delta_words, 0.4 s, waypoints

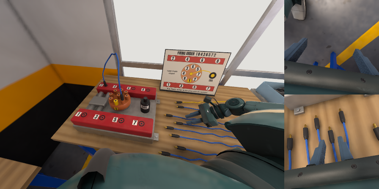R 259 462 291, -70 70 14, 18 -2 98, 30. L -361 895 -189, 2 100 0, -94 2 -33, 110. Base. Head -20 43. Camera 1320, 0 68 73, 100 0 0

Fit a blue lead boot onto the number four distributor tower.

R left 16 down 17 away 1 ccw 2 close 5 L right 0 B500500500
